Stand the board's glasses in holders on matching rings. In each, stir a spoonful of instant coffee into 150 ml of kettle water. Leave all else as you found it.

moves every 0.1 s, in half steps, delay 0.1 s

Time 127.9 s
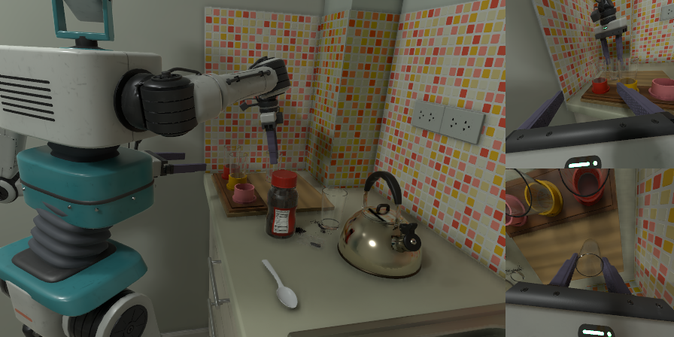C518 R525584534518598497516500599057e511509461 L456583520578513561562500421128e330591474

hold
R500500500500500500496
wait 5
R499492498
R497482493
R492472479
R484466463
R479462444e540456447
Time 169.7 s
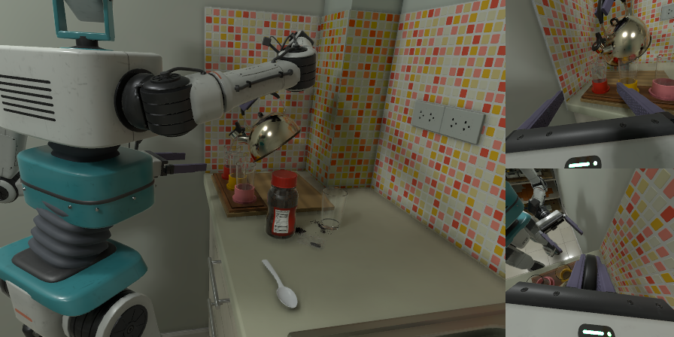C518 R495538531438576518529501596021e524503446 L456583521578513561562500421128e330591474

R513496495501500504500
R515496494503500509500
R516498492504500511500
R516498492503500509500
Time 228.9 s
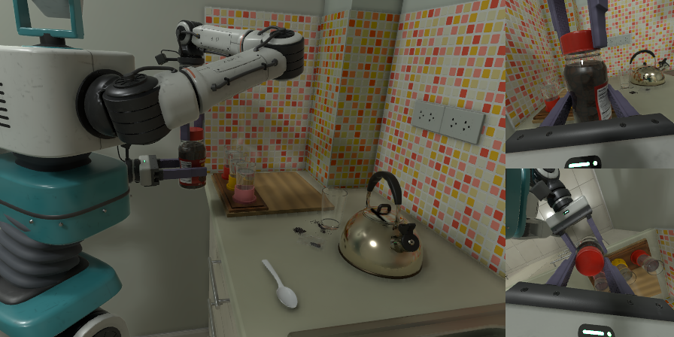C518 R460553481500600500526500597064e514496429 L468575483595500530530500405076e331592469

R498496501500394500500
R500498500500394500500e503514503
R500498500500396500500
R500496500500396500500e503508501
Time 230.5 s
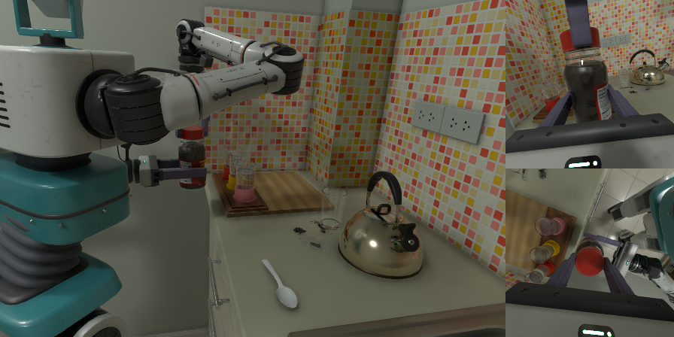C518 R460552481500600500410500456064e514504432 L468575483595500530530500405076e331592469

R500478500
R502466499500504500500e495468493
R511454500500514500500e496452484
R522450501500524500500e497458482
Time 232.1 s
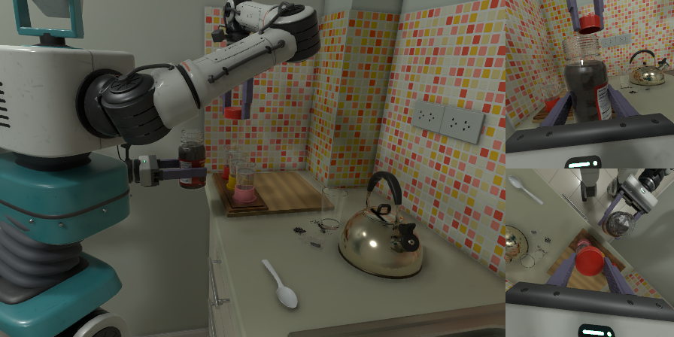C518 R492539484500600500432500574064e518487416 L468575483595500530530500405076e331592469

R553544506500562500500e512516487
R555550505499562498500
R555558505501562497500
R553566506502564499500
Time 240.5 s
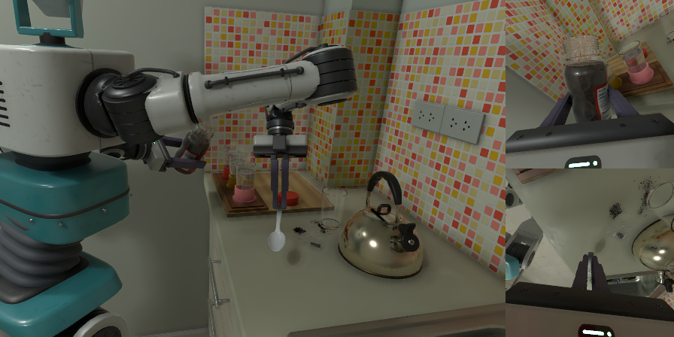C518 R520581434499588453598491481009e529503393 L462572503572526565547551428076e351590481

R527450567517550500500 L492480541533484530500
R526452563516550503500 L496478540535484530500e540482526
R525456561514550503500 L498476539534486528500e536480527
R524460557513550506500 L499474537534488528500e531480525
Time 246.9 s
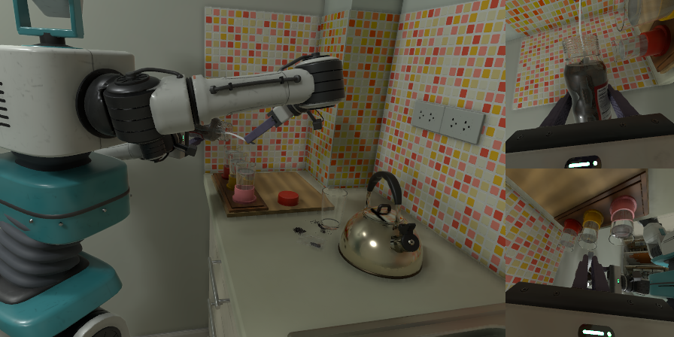C518 R500558502433565536458507409009e528507405 L464552527541493591496600509076e371574498

R547502478494498500500
R540502481497500499500
R529502487
R518500491
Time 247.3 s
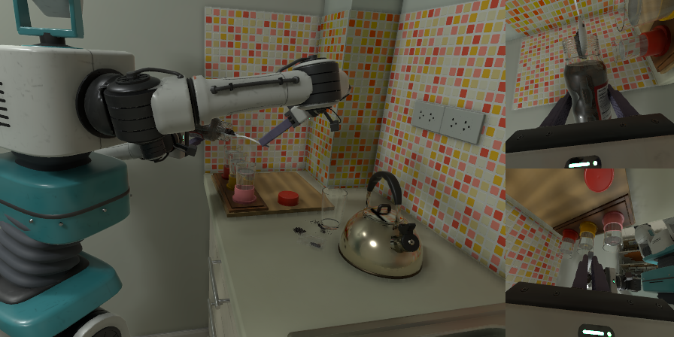C518 R511559497432566531459500409009e528509407 L464552527541493591496600509076e371574498

R507500497
R502500499
hold
hold
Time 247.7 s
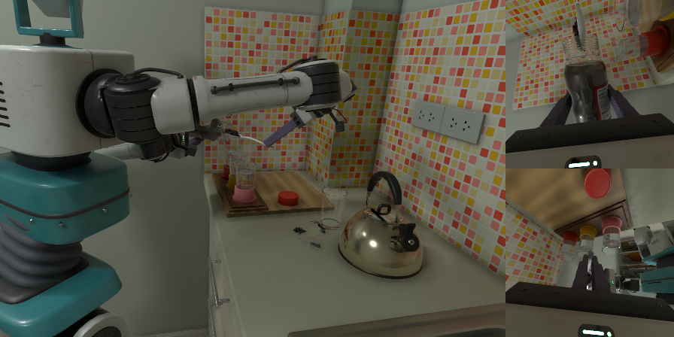C518 R514559496432567531459500409009e528509407 L464552527541493591496600509076e371574498

hold
R505500496
R512502493
R522508492501504502500
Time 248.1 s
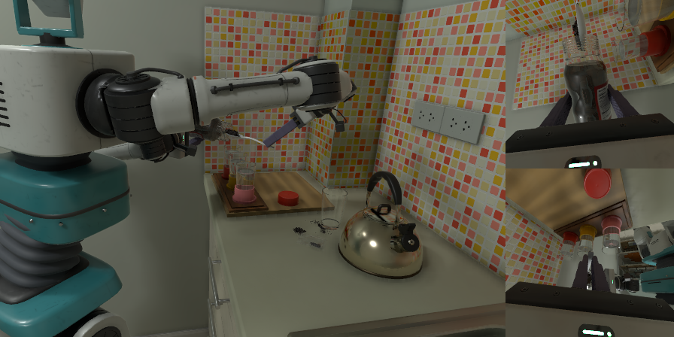C518 R514559495432567531459500409009e528509407 L464552527541493591496600509076e371574498

R526512490499510503500
R523516493498518501500
R515518501499524498500 L497500499499500496500
R497518510499530496500 L496506500497500491500
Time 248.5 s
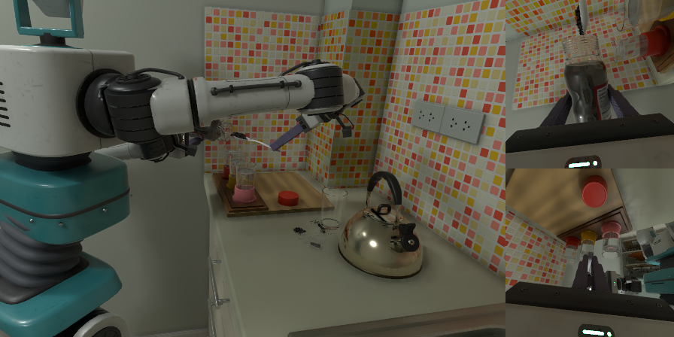C518 R519562494434566535452499412009e529510403 L464552527541493591496600509076e371574498

R480518516497534497500 L491512499495500487500
R466516519497534497500 L487518499491500482500
R459510522499534496500e500478460 L487522499489500476500
R455508521499534496500e498474471 L489524498488500473500
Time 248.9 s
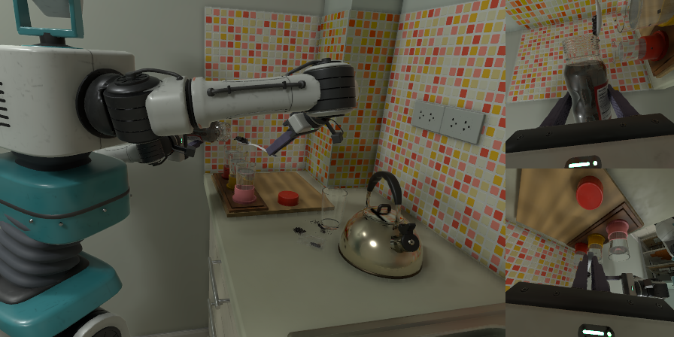C518 R516566497446569549432499427009e531509393 L462555527541493591507600505076e369577496

R455508521497534497500e496476484 L488524496488500473500
R461504521492528495500 L488526496488500473500
R471496519488518490500 L490526495488500473500
R483484517479508484500 L492526495488500473500e492512484
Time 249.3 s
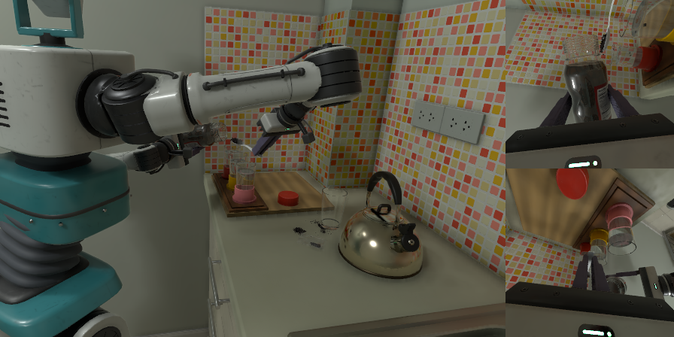C518 R506567502462572558416500446009e530503389 L460561526539493592527596495076e365581493

R495474515471500481500 L495524493487500471500e494510485
R502468516468494478500 L495524493488500473500e496512482
R503464518466492477500 L497524493486500473500e496514482
R500462523464490477500 L497522493488500473500e497512482
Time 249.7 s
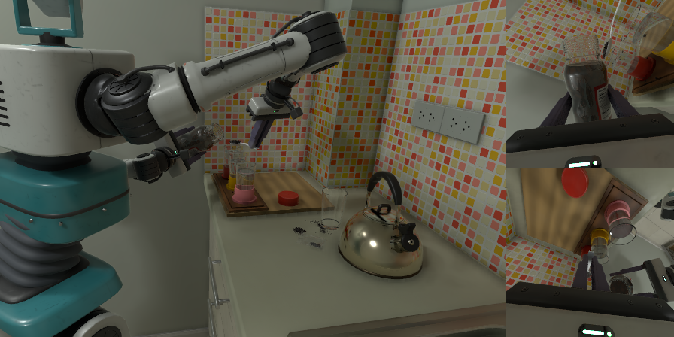C518 R504562505475587543416502446009e524490403 L458567525538494592548587487076e364584489

R497464527466490477500 L499520492488500473500
R493468528467488474500 L501520491488500473500
R493470528469486473500 L501518491488500473500
R494474530477482472500e432508587 L502518489488500473500
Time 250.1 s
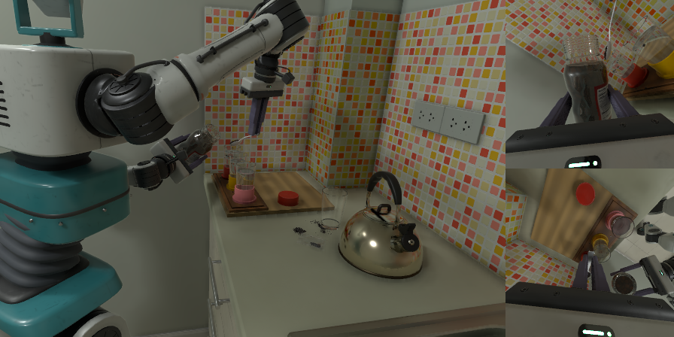C518 R504554511490598516421501439009e509482425 L458572523536495593565573479076e363587484

R496476529483478470500e439512570 L503516490488500473500
R495478526488474468500 L505514490488502473500
R492478524492468467500 L506514487487502471500
R492478524494466466500 L506514487488500473500e509506484
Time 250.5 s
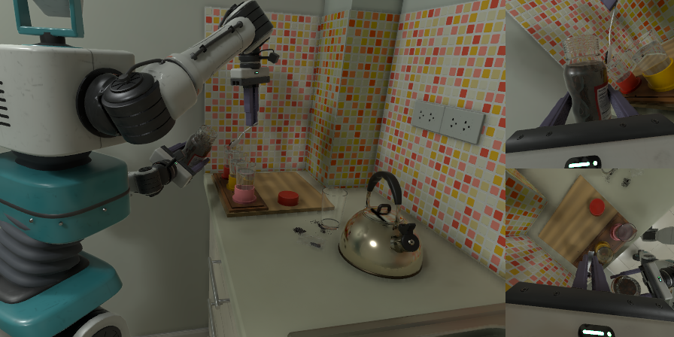C518 R503549517507600502431506428009e495483441 L459575521535496593578557473076e364589480

R489480523494466468500 L506510487488500474500e510504488
R487484522494466468500e468498516 L507508489489500476500e508504486
R484484521494464468500 L507506491490500478500e508504486
R482486520494464468500 L506504493492500484500
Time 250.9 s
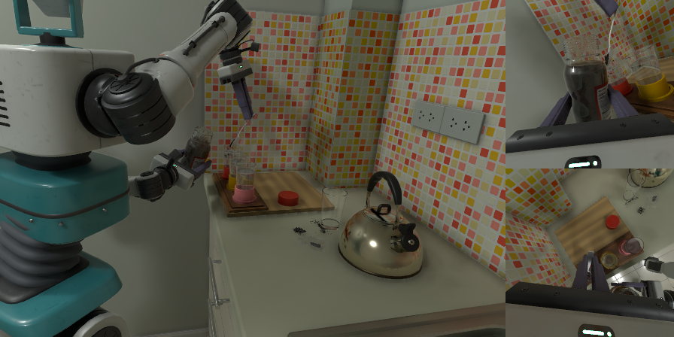C518 R500545522535594502458518411009e485481446 L460579518535497594588535468076e365590476

R477486519494466466500 L502502495495500491500
R475490518492466467500
R474490516493466469500e474492503
R473494512495466470500e485494501
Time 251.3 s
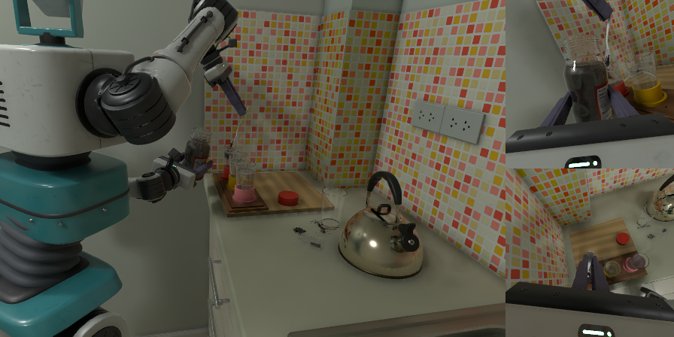C518 R495542527556582510489520403009e477478448 L461579517534498594591526467076e366590474

R470494511494466468500e481490501
R469496509494466468500e479490501
R469500507493466469500e488498502
R470502507493468470500e490498502
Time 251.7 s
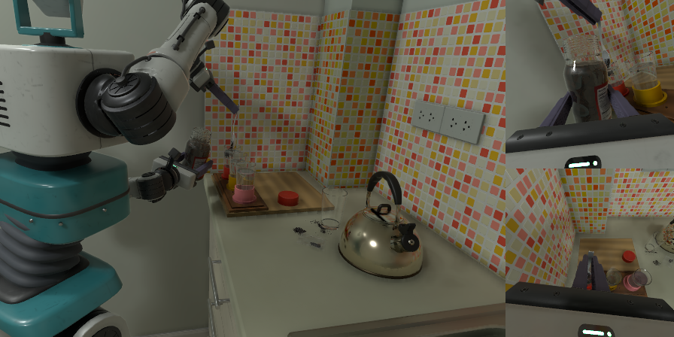C518 R490540529569569522516515402009e473476448 L461579517534498594591526467076e366590474

R474504503494470472500e493500503
R477504500495476476500e501506504
R483504500496482484500e501504504
R489502500499490492500e498500501
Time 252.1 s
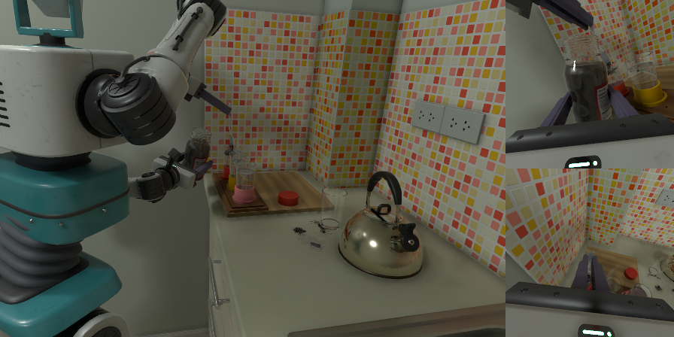C518 R483541530576553537541504409009e472477448 L461579517534498594591526467076e366591475

R496500500499496496500
hold
R500500500500500500500
hold
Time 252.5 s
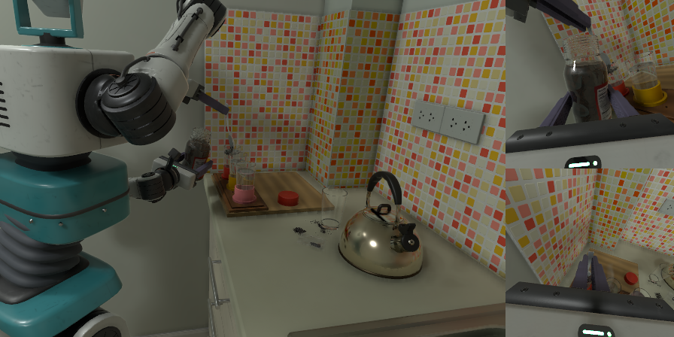C518 R481541531577549541548500412009e471477448 L461579517534498594591526467076e366591475

hold
hold
hold
hold
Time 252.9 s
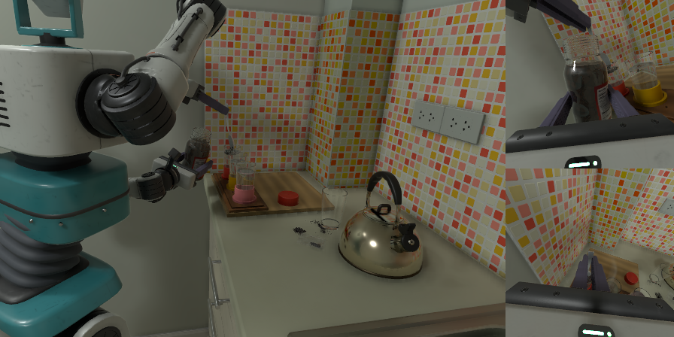C518 R481542531577549542548500412009e471477448 L461579517534498594591526467076e366591475

hold
hold
hold
hold
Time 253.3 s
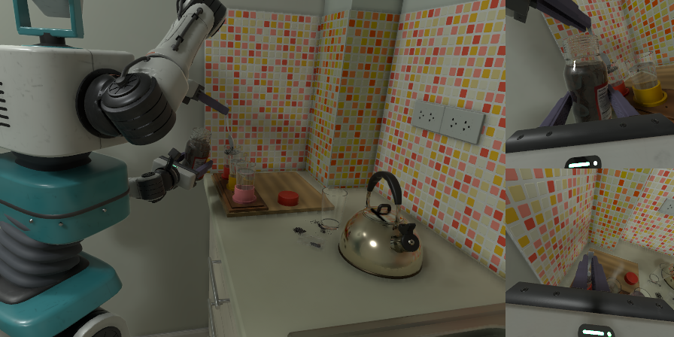C518 R481542531577549542548500412009e471477448 L461579517534498594591526467076e366591475

hold
hold
hold
hold
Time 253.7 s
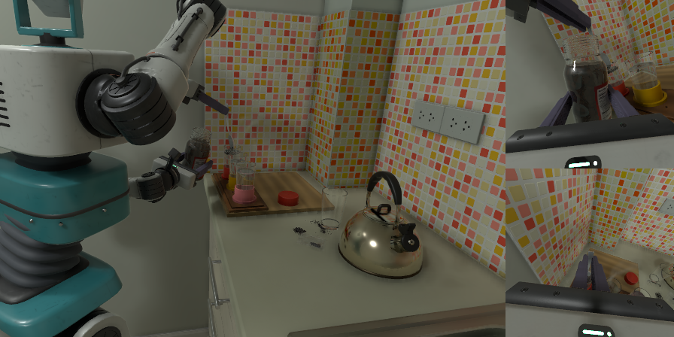C518 R481542531577549541548500412009e471477448 L461579517534498594591526467076e366591475

hold
hold
hold
hold
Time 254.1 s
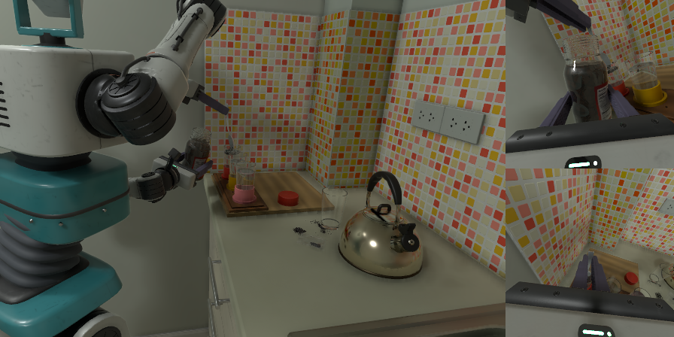C518 R481542531577549541548500412009e471477448 L461579517534498594591526467076e366591475

hold
hold
R502498499
R507494502498500505500
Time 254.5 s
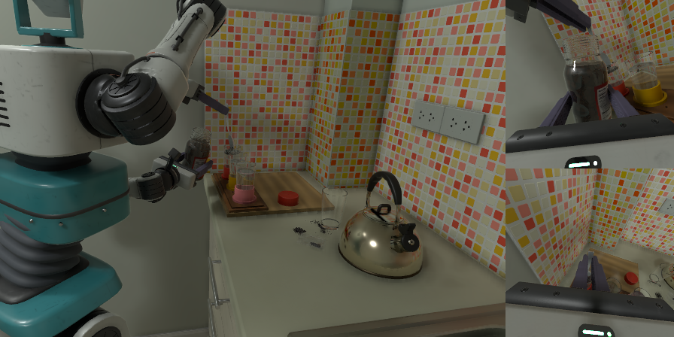C518 R481542531577549541548500412009e471477448 L461579517534498594591526467076e366591475

R514488508492500514500
R529482515486500526500
R541476519484500536500
R554478512484502544500 L500498500
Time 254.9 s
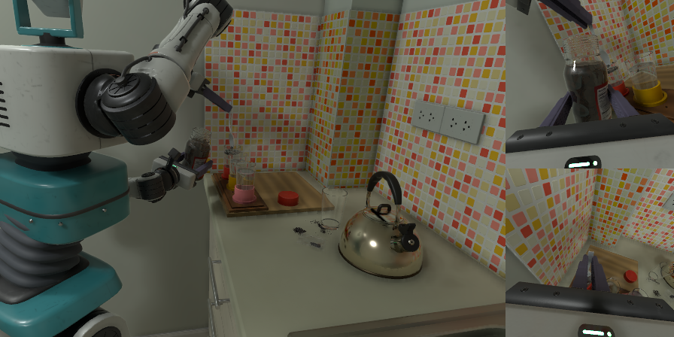C518 R485539532571560538547500412009e476476447 L461579517534498594591526467076e366591475

R560482501487504550500 L498498501503500501500
R566490482494508553500 L497496503505500509500
R568500466503514554500 L496492508508500516500
R570508453507518553500 L495488510511500524500
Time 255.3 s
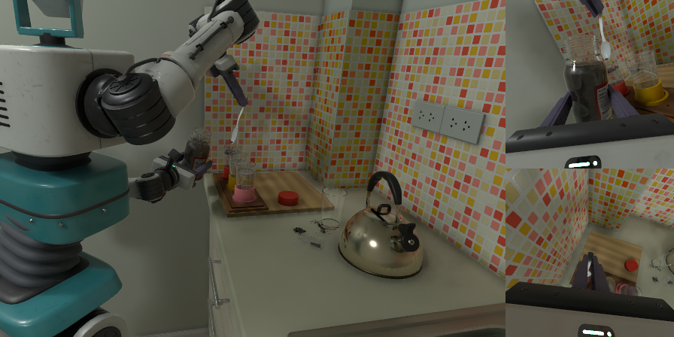C518 R498535532544585529542509410009e491480441 L460579518535498594590530468076e366590475

R569514444507522553500 L492486512513500529500
R566520443508524555500 L490482512514500531500e492490524
R562526443506524555500 L492480514514500533500e495488527
R555532441501524555500 L495478515517500534500e496488525
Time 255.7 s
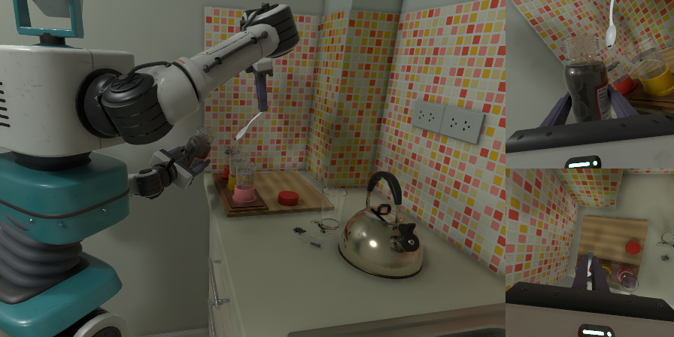C518 R513538521510595530519528406009e511486427 L459576520536496593581551471076e364589479

R546534440497524555500 L494476513517498534500e498488524
R535538440495524555500 L496474512514498533500
R528542438493524556500 L498472511514500533500
R517544438489522555500 L500470511516500532500
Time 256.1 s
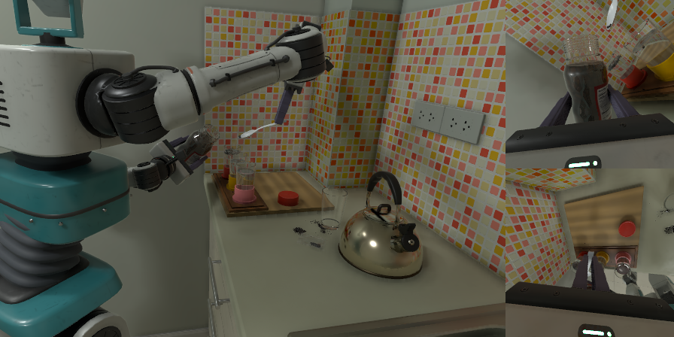C518 R524546508475592531489529405009e522498416 L458571523536495593564574479076e363586484

R506544442488520554500 L503470509516500532500
R498538449488518549500 L505468507515500535500e508482527
R494532455488514543500 L505466507515500535500e509478529
R491522471492510529500 L507466506516500532500e511480524
